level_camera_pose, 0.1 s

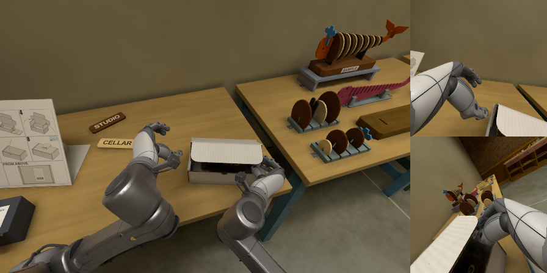R 179 524 397, -8 36 93, 99 -7 11, 0, tips 17 40 134, 25 56 135, 6 56 134, -11 56 130. L -95 421 386, 44 65 62, 59 31 -74, 62, tips 12 -11 134, 26 -90 135, 7 -90 135, -11 -44 71. Base. Head 8 46. Camera 639, 0 72 69, 100 0 0
R545631349492536593599493511000t500500500i500500500m500500500r500500500 L476605346544565562559531426062t500500500i500500500m500500500r500500500 B500500500 E500500

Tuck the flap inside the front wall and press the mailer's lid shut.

Rt498508498i498491496m500499500 L484604347540573556548535420062r500500499
